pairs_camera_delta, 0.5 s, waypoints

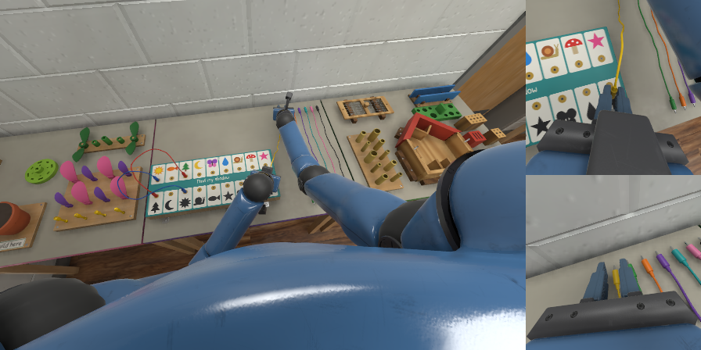R 95 -333 984, 1 -54 84, 100 1 -1, 23. L 21 8 732, 16 -11 98, 96 24 -13, 11. Base. Camera 769, 0 -46 -89

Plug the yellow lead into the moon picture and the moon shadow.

R: position x=-1 y=+15 z=+21 rotation rx=+0.0 ry=-0.4 rz=-0.9 grip=+1 | L: grip=-11 | base forward=+0 left=+0 turn_left=+0.0
